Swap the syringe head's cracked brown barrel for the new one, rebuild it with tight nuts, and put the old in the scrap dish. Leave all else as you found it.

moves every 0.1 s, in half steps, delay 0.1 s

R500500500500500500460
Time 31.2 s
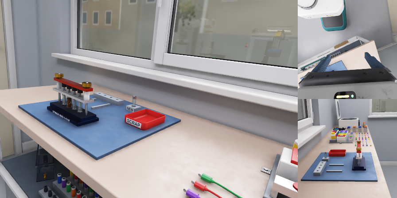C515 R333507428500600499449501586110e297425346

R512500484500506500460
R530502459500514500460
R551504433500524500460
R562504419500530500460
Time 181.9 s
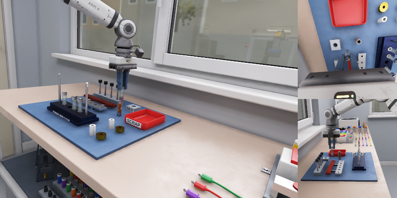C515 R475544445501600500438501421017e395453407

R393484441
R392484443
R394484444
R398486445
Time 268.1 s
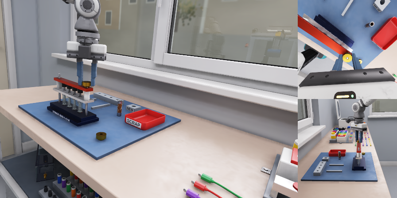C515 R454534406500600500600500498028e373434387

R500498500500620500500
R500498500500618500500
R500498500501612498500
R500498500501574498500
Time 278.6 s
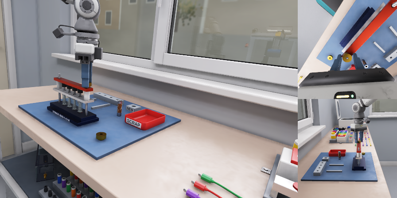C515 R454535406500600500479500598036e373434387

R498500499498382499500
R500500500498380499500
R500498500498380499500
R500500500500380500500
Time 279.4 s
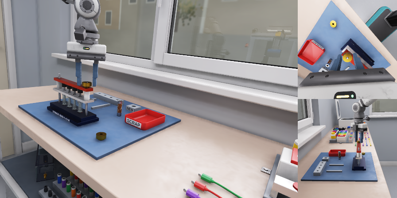C515 R454535406500600500404500473036e373434387

R498500499500380500500
R500500500500380500500
R500500500501382498500
R500498500501406498500
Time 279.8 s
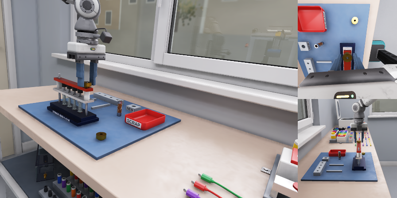C515 R453535406500600500455500411036e373434387

R500498500500450500500
R501500498500484500500
hold
R498500499500500500464
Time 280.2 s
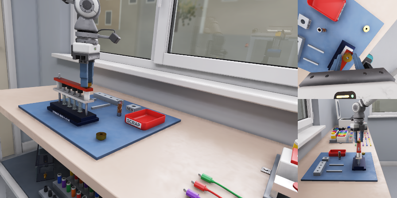C515 R454535406500600500496500400036e373434387

hold
hold
hold
hold
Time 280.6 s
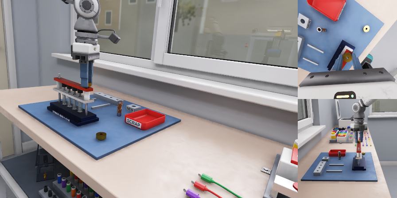C515 R453535406500600500496500400028e373434387

hold
R500500500500526500500
R500500500500568500500
R500500500500604500500
R500500500500616500500
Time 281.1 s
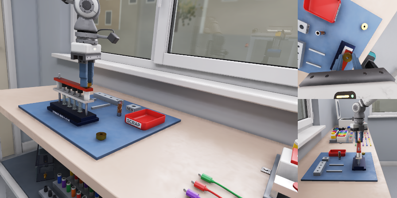C515 R453535406500600500476500403028e372434387

R500500500502620501500
R500500500502620501500
R500500500502620501500
R500500500502618501500
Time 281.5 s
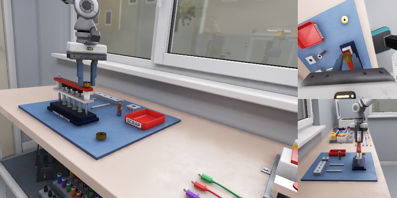C515 R453535406500600500413500450028e373434387

R500500500502618501500
R500500500502620501500
R500500500502620501500
R500500500502620501500
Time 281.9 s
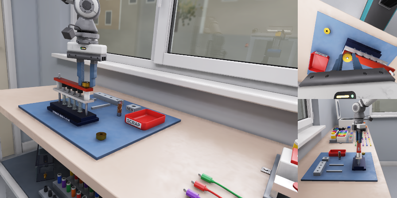C515 R454535406500600500404500529028e373434387

R500500500502618501500
R500500500502618501500
R500500500502620501500
R500500500502620501500
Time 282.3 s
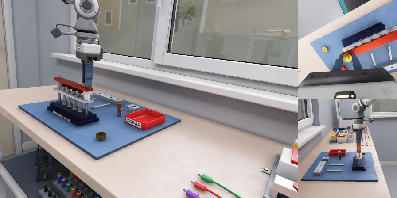C515 R454535406500600499456501590028e373434387

R500500500503620499500
R500500500503618499500
R500500500503620499500
R499500502503620499500
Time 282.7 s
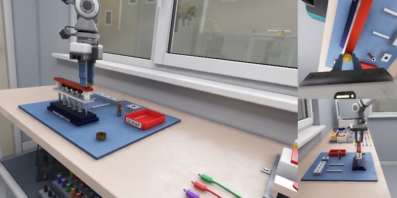C515 R454535406500600499536501593028e373434387

R499500502503620499500
R499500502503618499500
R499500502503618499500
R499500502503620499500
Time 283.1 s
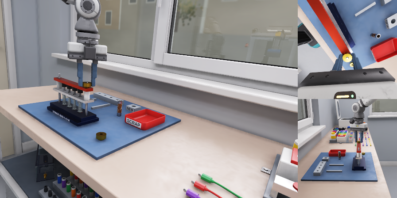C515 R454535406499600499593501538028e373434387

R499500502503620499500
R499500502503620499500
R500500500501618498500
R500500500501618498500
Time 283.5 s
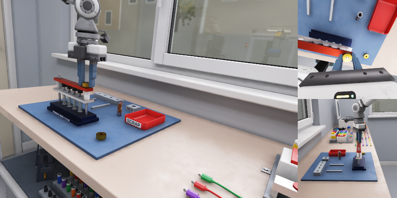C515 R453535406499600500591500458028e373434387

R500500500501594498500
R502500501500552500500
hold
hold
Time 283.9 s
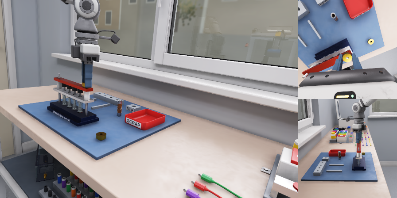C515 R453535406500600500549500413028e373434387

hold
R500500500500500500514
hold
hold
hold
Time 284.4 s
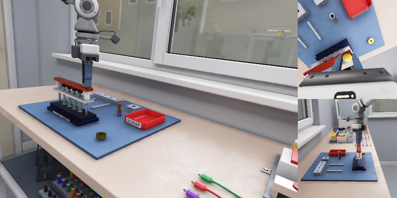C515 R453535406500600500548500412035e373434387

hold
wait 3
R500482500
R501468498501494498500
R506462492501466498500
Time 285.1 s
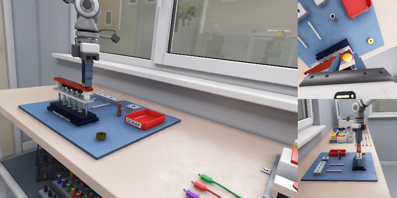C515 R454533406500600500548500412042e372434387

R512470484500434500500
R519486478499410502500
R519502474498398499500
R520514472498392499500
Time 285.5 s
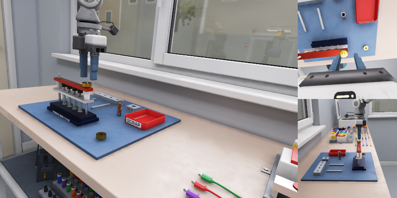C515 R456528403500600500582500443042e372433385

R520522472500390500500
R519530474500390500500
R520538472500390500500
R519542474498390499500
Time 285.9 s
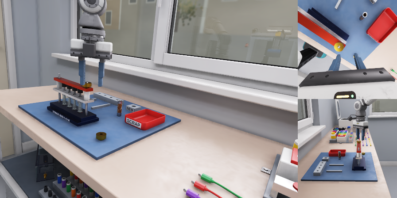C515 R460533397500600500599500515042e376435384

R522544473498392499500
R519546474498392499500
R519544474500390500500
R520544472500390500500
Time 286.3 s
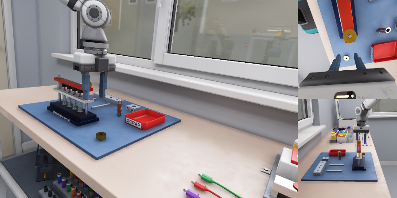C515 R464542392500600500562500578042e382438383

R522544473498390499500
R520546472499390497500
R520546472498390499500
R520544472500392500500
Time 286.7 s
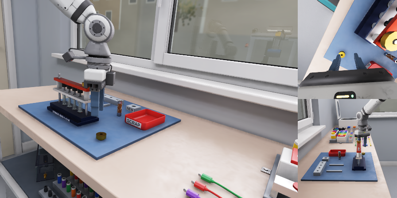C515 R468551386500600500491500600042e388442381

R519542474498394499500
R516538476498406499500
R513530482498424499500
R509518491500456500500
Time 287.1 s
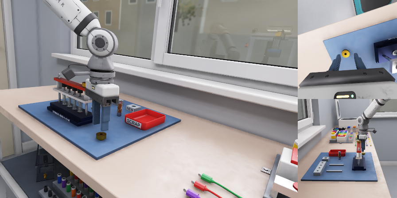C515 R471560381500600500430500571042e395447379

hold
hold
hold
hold
R500518500
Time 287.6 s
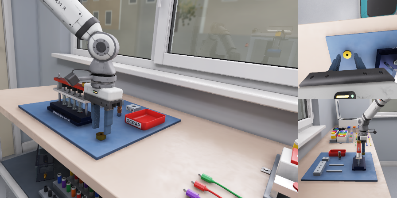C515 R472561381500600500422500562042e396448379

R500534500
R500534500
R501516498
R498504499
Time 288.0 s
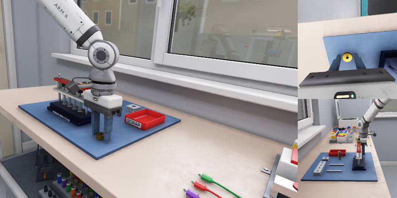C515 R472566381500600500422500562042e399450379

hold
hold
R500500500500500500460
R500500500500500500460
R500500500500500500460
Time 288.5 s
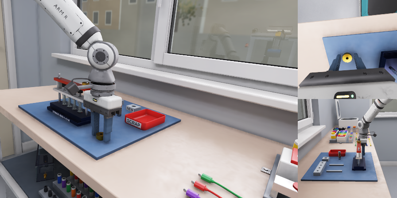C515 R472567381500600500422500562042e399450379

R500498500500500500461
hold
hold
R500500500
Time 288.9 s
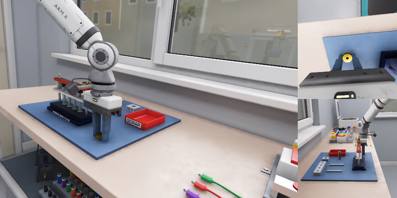C515 R472567381500600500422500562029e399450379

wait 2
R496468505500492500500
R488436512500484500500
R473408525500466500500
R461406537500448500500
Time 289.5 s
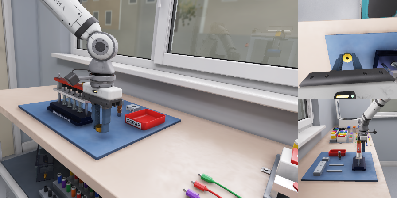C515 R471559382500600500417500556029e396447379

R453406549500436500500
R449408553500430500500
R446410554500428500500
R444412553500424500500
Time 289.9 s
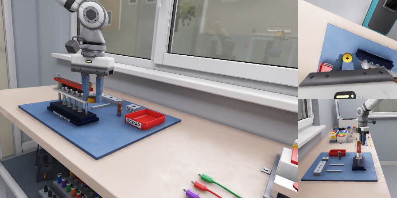C515 R461540391500600500401500515029e382438382

R437430559499416502500
R430450569499406502500
R424474577500396500500
R421490580500390500500
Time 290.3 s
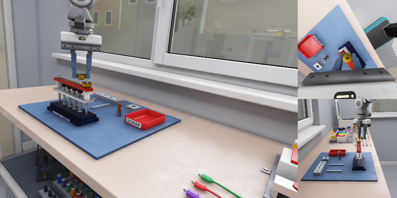C515 R449527404500600500410500456029e367431385

R418498581500388500500
R420500582500388500500
R420500582500388500500
R421502580500390500500
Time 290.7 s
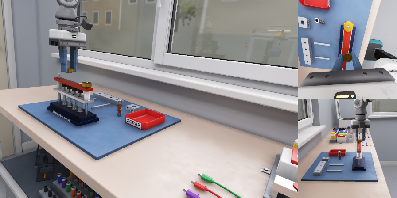C515 R432527420501600500467500406029e356428387

R432506570502404501500
R446510554501426503500
R470508530501458503500
R490504513500484500500
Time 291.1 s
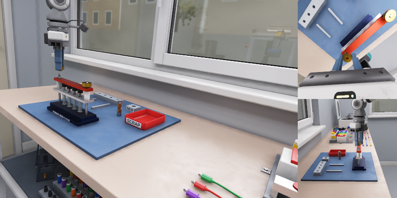C515 R419528433500600500526500404029e350427388

R500500500
hold
hold
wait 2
R500504500
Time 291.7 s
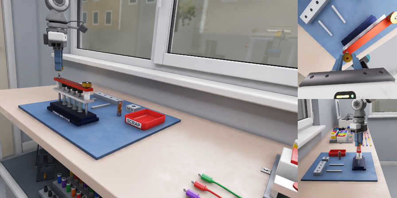C515 R419528433500600500529500404029e349427388

R500508500
R500512500
R500512500
R500512500
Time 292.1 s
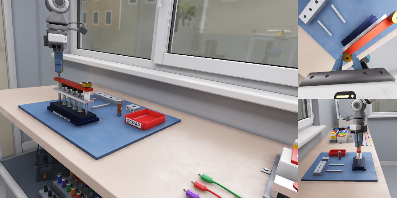C515 R419530433500600500529500404029e350427389

R500512500
R500512500
R500512500
R500512500
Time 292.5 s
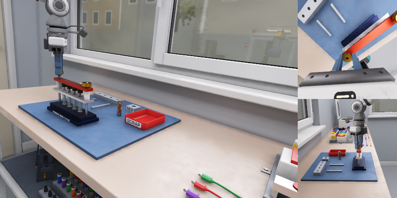C515 R419533433500600500529500404029e351427390

R500510500
R500506500
R500500500
hold
hold
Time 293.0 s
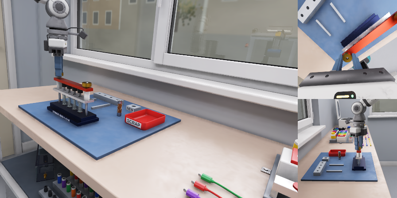C515 R419534433500600500529500404029e352427390

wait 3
R500500500500544500500
R500500500502590501500
R500500500502616501500
R500500500502618501500
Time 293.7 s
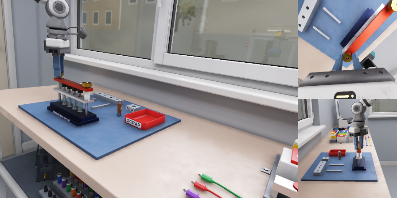C515 R419534433500600500501500400029e352427390

R500500500502620501500
R500500500502620501500
R500500500502620501500
R500500500502620501500
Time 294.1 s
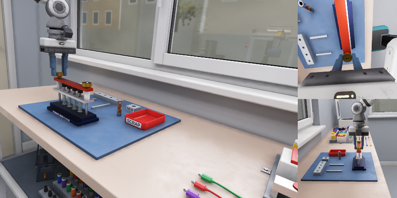C515 R419534433500600500428500431029e352427390

R500500500502620501500
R500500500502618501500
R500500500502618501500
R500500500502618501500
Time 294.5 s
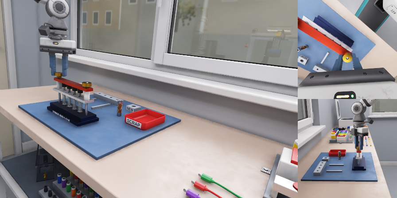C515 R419534433500600500400500506029e352427390

R500500500502620501500
R500500500502620501500
R500500500502620501500
R500500500502618501500
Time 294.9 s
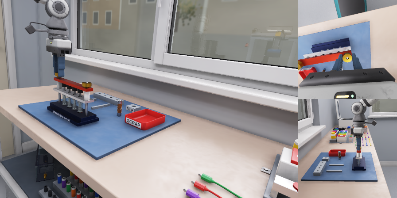C515 R419534433500600500436500577029e352427390

R500500500502618501500
R500500500502620501500
R500500500502620501500
R500500500504620502500
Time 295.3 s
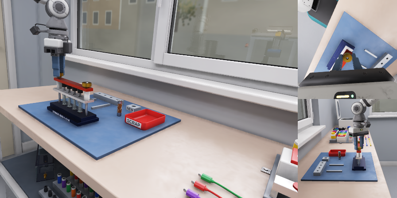C515 R419534433500600499512501599029e352427390

R500500500504618502500
R500500500502618501500
R500500500500620500500
R500500500500620500500
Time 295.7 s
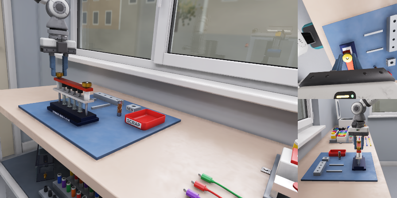C515 R419534433500600500581501559029e352427390

R500500500503620499500
R500500500503618499500
R500500500500618500500
R500500500500612500500
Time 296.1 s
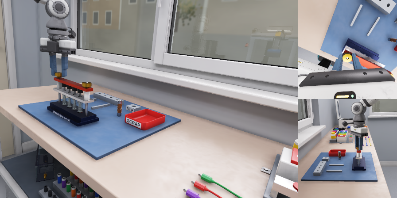C515 R419534433500600500598500481029e352427390

R500500500500574500500
R500500500500532500500
hold
hold
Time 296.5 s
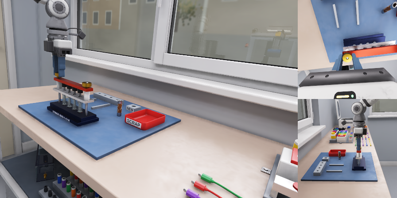C515 R419534433500600500575500434029e352427390

R500500500500500500510
R500500500500500500507
hold
hold
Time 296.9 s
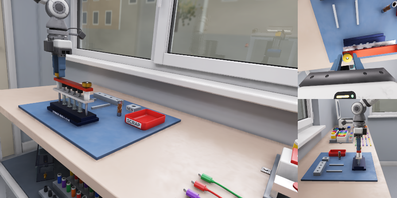C515 R419534433500600500575500433039e352427390

R500500500500492500500
R500500500500454500500
R500500500500412500500
R500500500500388500500
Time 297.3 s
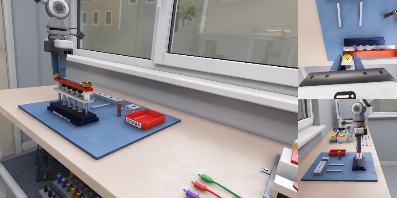C515 R419534433500600500586500449036e352427390

R500500500500382500500
R500500500498380499500
R500498500498380499500
R500498500500380500500
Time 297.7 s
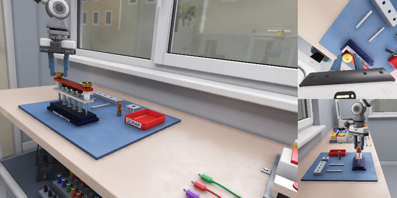C515 R419534433500600500596500528036e352427390

R500498500500382500500
R500500500500382500500
R500500500500382500500
R500500500500380500500
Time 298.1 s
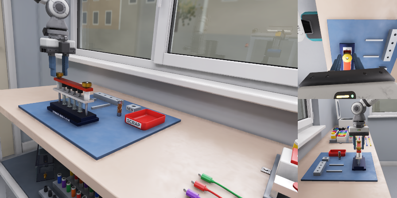C515 R419534433500600500546500589036e352427390

R500500500499380497500
R500500500499380497500
R500500500500382500500
R500500500500382500500
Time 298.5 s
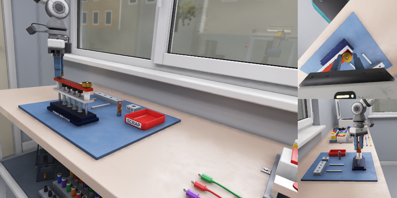C515 R419534433500600500466500594036e352427390

R500500500498382499500
R498498499498380499500
R500498500498380499500
R500500500500380500500
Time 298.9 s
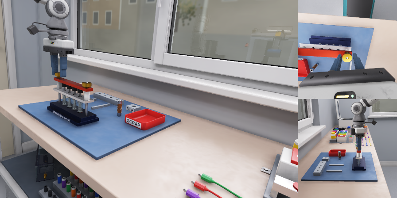C515 R419534433500600500408500539036e352427390

R500500500500382500500
R500500500500382500500
R500500500501380498500
R500500500501380498500
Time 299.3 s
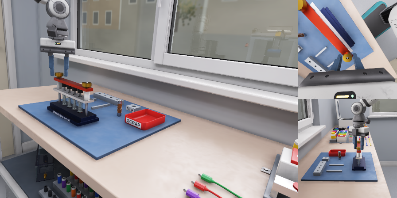C515 R419534433500600500408500460036e352427390

R501498498499382497500
R501498498498382499500
R500500500498380499500
R499500502500380500500
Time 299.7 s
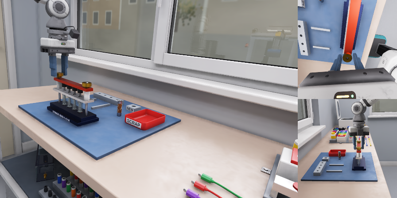C515 R419534433500600500467500406036e352427390

R500500500500388500500
R500500500500428500500
R500500500500470500500
R500500500500494500500
